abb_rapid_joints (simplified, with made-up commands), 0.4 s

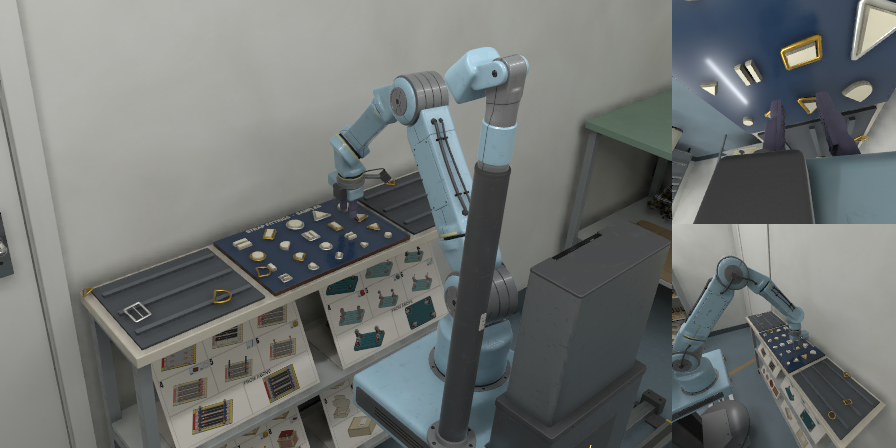R joints 11 35 1 102 -23 48 -97, 570 -114 902, 3 -12 -99, 99 -12 5, 32. Torso joints 478. Base. Camera -662 1002 1847, 65 -56 -51, -64 -77 3
MoveAbsJ [11.3,34.6,1.4,102.1,-23.5,47.6,-97.1], v10, fine, tool0;
g_MoveTo 32.4;
Set_torso [478.0];
Set_base [0.0,0.0,0.0];

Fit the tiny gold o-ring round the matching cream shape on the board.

MoveAbsJ [19.0,33.2,-1.5,105.0,-13.8,39.8,-93.6], v200, fine, tool0;
